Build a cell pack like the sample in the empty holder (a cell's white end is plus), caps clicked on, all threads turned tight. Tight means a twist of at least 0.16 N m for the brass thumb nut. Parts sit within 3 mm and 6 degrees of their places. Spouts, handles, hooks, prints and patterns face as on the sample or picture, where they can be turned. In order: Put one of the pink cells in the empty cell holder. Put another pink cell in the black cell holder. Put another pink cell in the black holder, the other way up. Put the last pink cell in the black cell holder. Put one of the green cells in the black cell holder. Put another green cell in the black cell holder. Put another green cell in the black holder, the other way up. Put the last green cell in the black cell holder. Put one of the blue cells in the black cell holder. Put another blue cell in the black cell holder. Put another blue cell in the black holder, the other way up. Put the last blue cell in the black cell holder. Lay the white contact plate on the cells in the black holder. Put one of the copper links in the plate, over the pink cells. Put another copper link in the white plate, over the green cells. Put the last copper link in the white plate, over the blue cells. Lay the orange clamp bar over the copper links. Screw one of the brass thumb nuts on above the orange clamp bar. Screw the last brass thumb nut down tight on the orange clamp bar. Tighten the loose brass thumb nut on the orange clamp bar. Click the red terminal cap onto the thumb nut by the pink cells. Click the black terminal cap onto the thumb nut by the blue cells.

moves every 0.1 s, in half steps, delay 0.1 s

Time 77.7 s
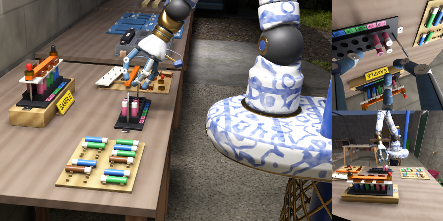C523 R477603555453586481441453434053t500439646i518510646m482510646e557488548

R419478416508518475500
R420504405508524475500
R429524400507530477500
R442540397505542475500
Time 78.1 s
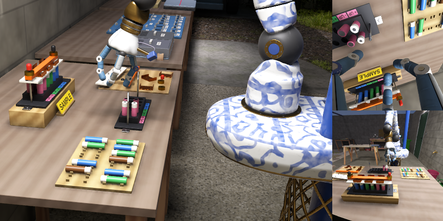C523 R462603536469595492423470444053t500439646i518510646m482510646e540489530

R458550398503550475500
R472554402501556476500
R483554403498562476500
R490552415495558478500
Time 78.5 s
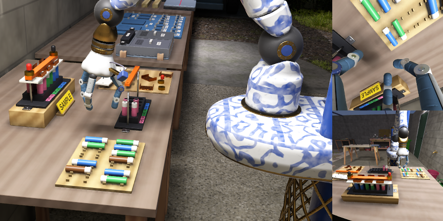C523 R455615516487599502403488480053t500439646i518510646m482510646e524499511

R493550431495548481500
R494542451494534487500
R495532468495522491500
R497518484496512495500
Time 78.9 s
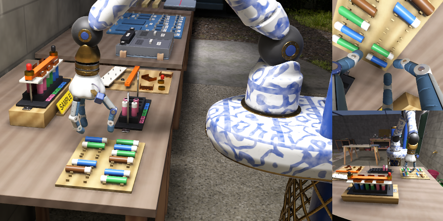C523 R455623505499600501400499506053t500439646i518510646m482510646e517506505

hold
hold
hold
R503512500
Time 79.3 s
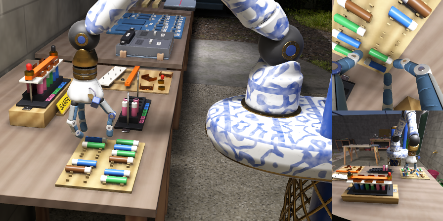C523 R454625504500600500400500509053t500439646i518510646m482510646e515508504

R504526499
R502528499
R497524500
R493514501
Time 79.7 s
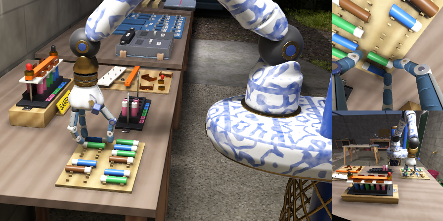C523 R454630503500600500400500509053t500439646i518510646m482510646e513511504

R488506502
R481500502
R474500503
R470500504
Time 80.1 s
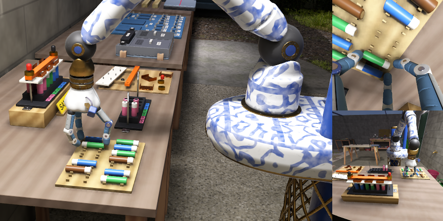C523 R451631504500600500400500509053t500438646i518510646m482510646e511513504

R474500503500500497500
R498496501499500486500
R520494499499500473500
R517498499498500466500
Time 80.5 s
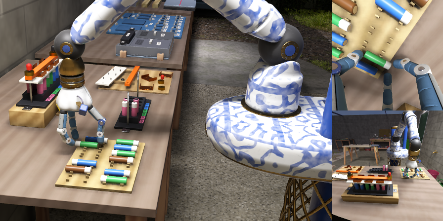C523 R450630504511599499401511509053t500438646i518510646m482510646e507518505

R503506497497500464500
R494512499495500463500
R494512499497500464500
R497510500498500468500
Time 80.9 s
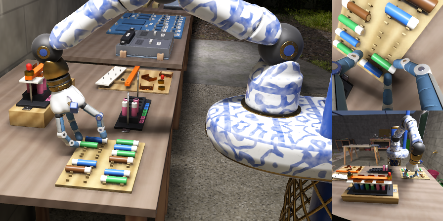C523 R450631504537593497408537508053t500438646i518510646m482510646e498534507

R500508500498500478500
R500506500498502488500
hold
hold
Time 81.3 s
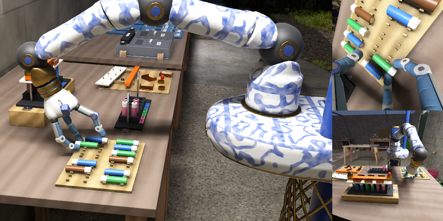C523 R450632504547588496412547508053t500438646i518510646m482510646e495543508

hold
Rt500525500i491495501m509495501
Rt500527501
Rt500525500i490495500m509495501
Rt500514499i488494497m510495499
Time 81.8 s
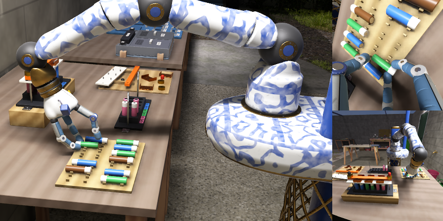C523 R450632504547588496412547508034t500458647i515508648m485508648e495543508

Ri486495496m513495497
Ri485496495m514496496
Ri486499495m514498495
hold
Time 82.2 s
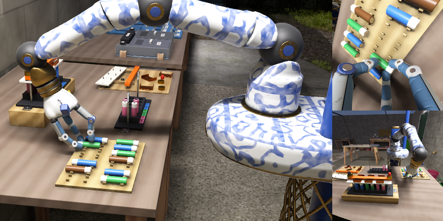C523 R450632504547588496412547508022t500471646i513503650m485504651e495543508

Ri487500495
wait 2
R500492500
R501480502500498500500
R505460509501494504500
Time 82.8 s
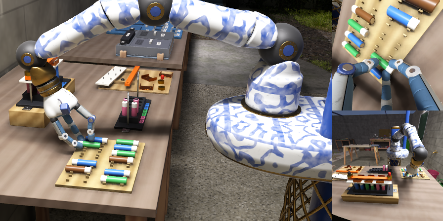C523 R451630504547588496412547508022t500472646i513504650m485505651e496542508

R509442521499488508500
R519430539500476513500
R527422558500466516500
R531420570498458517500
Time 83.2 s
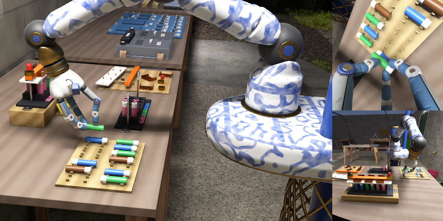C523 R454617512538592503408538493022t500472646i513504650m485505651e503523509

R535420578497454515500
R536422579495454519500
R537424581492454525500
R541430585484454534500
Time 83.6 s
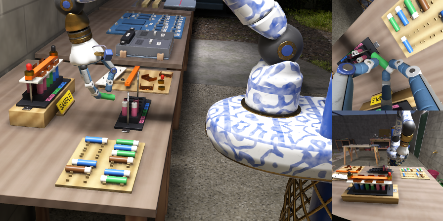C523 R461600529520598509411522460022t500472646i513504650m485505651e520502517

R542446590474454541500
R544472596465456546500
R547496599458456550500
R545522597449458549500
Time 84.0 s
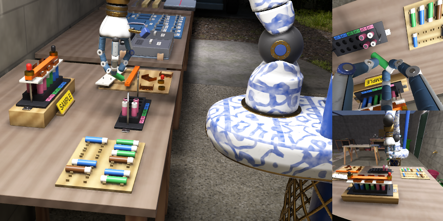C523 R468593546490599490425486435022t500472646i513504650m485505651e538490528

R542540592444458548500e511532628
R533552582443460544500
R525562569442462539500
R517566546453470528500
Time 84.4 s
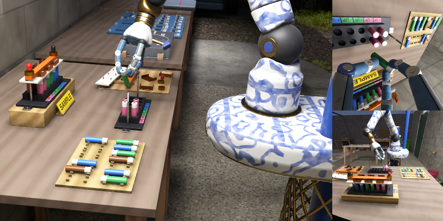C523 R476603565468574441463433435022t500472646i513504650m485505651e542502562

R508566522471482516500
R503558503488490507500
R500544497
R500526497
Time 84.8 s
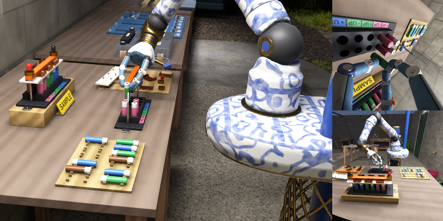C523 R477614567468563429475422442022t500472646i513504650m485505651e538516575

R500510497
hold
R500500500
hold
R500502500499500498500
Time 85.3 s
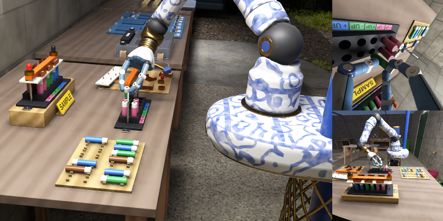C523 R477616567468563429474423442022t500472646i513504650m485505651e538516576

R504506499496500495500
R504508499495500494500
R502508499
R499508498499500498500
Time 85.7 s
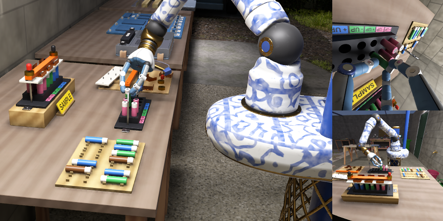C523 R477617567470562428472422444022t500472646i513504650m485505651e537518576

R496506498
R493506495
R493506495
R495506497
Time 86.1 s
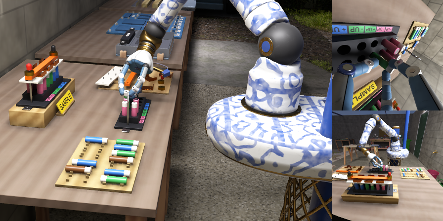C523 R476619566470562427472422445022t500472646i513504650m485505651e536519577

R500506500
hold
hold
R500500500503500497500
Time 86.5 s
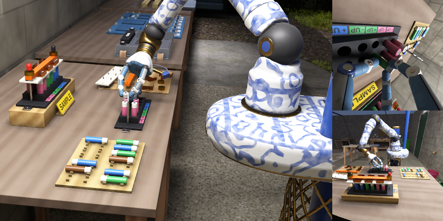C523 R476620566470562427472422445022t500472646i513504650m485505651e536520577

R503500503513500494500
R505498506525500490500
R503498507533498486500
R502500506534498485500
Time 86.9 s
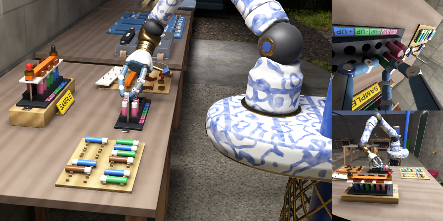C523 R477620567475575438467433433022t500472646i512504650m485505651e534514571

R500504503533498484500
R499504498533498484500
R497502497533498486500
R497500497531498488500
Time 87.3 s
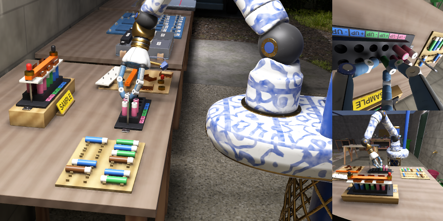C523 R477622568485589457462455419022t500472646i512504650m486506651e531507560

R499498498521498491500
hold
hold
R500500500
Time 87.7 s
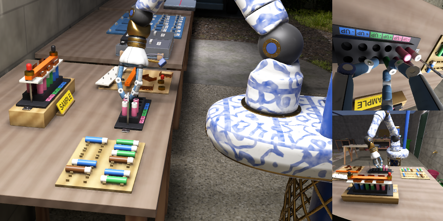C523 R477622568489593466461464415022t500472646i512505650m486506651e529505555

Rt500487500i506504500m497505499
Rt500472501i510506500m494509499
Rt500472500m494510499
Rt500480499i507504500m493508498
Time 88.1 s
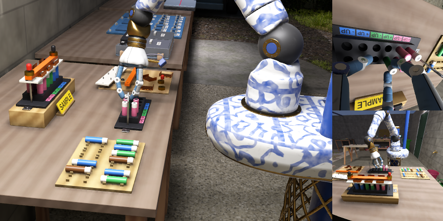C523 R477622568489593466461464415048t500447647i519509649m482513650e529505555

Rt500491499i500501499m497500497
Ri497500498m501496497
hold
Rm502497499
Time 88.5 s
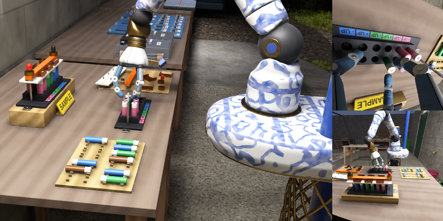C523 R477622568489593466461464415055t500439646i519510648m480512647e529505555

Ri499500499
Rm501499500
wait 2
R500482500500502500500
R500458497500504500500
R501432492504508499500
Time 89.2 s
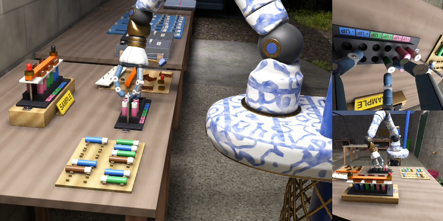C523 R477619568489593466460464416053t500439646i518510647m482511646e531503553

R499414483510514497500
R500420456516516495500
R501436425519516492500
R501462396520518489500
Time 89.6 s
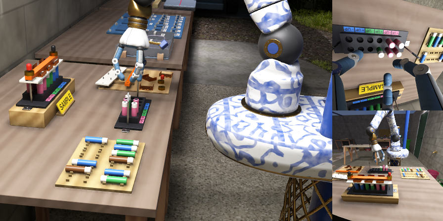C523 R477605563488596474452471417053t500439646i518510647m482511646e537494543

R500484379520522489500
R496508374517530489500
R493526377512540490500
R490542380509554492500
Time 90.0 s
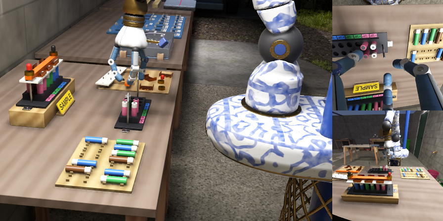C523 R478601539493599490437488424053t500439646i518510647m482511646e542488526

R489550382507564492500
R489556382503574495500
R488558386502578496500e460530419
R491554399500572497500
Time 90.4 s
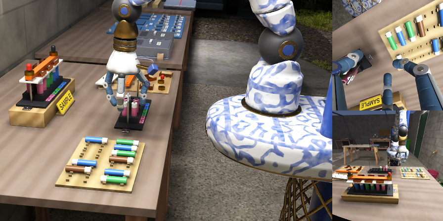C523 R476611514497600498409496459053t500439646i518510647m482511646e535491512

R494550417500562497500
R499542442499544498500
R499532464499526498500
R500518482499514498500
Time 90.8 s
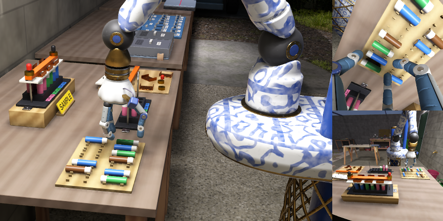C523 R475623495500600500400500505053t500439646i518510647m482511646e527499496

hold
hold
hold
R504512502
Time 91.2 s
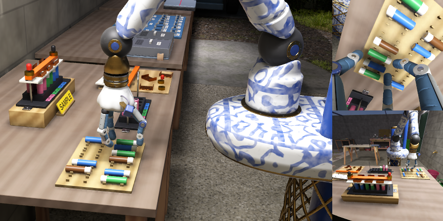C523 R475625494500600500400500510053t500439646i518510647m482511646e527500496

R508524501
R504526502
R498522501
R494516502
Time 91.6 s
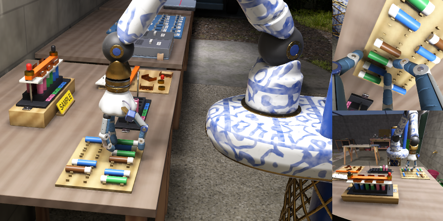C523 R475629494500600500400500509053t500439646i518510647m482511646e524502496

R488506502
R481500502
R474500503
R471500503
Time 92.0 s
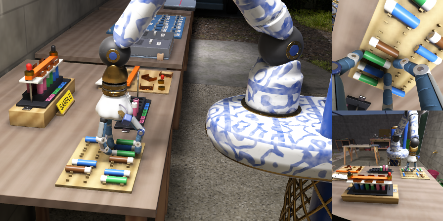C523 R473631494500600500400500509053t500439646i518510647m482511646e522504496

R476500502502500499500
R498496501499500486500t500499500
R519494498497500471500t500500501
R516498500497500464500
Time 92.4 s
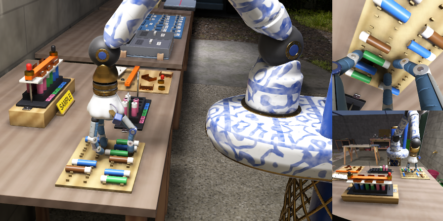C523 R470630494508600499401508509053t500438646i518510647m482511646e518507496

R503506500497500464500t500501500
R496510501495500463500
R496512501497500464500
R496510501497500471500
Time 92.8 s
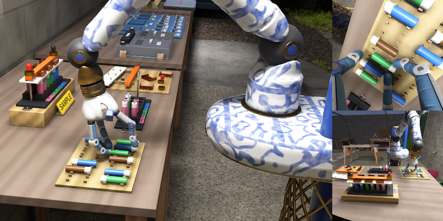C523 R472631494534594497407535509053t500439647i518510647m482511646e508519498

R497508500498500478500
R500504500498500488500
hold
hold
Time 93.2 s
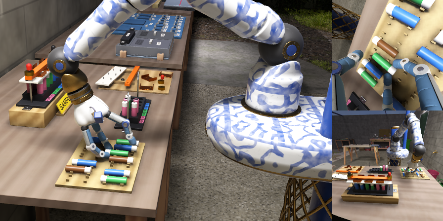C523 R471632494547588496412547508053t500439647i518510647m482511646e504525499

Rt500514500i492496500m509495501
R500500500t500527501i491495501
Rt500526500i490495500m510494500
Rt500519499i489495498m512494497
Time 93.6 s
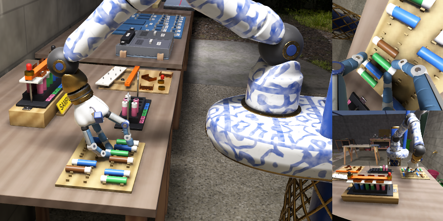C523 R471632494546589496412547508033t500458648i514507649m486507649e504524499

Ri485495496m514495496
Ri485496495m515496495
Ri485498495m514498495
hold
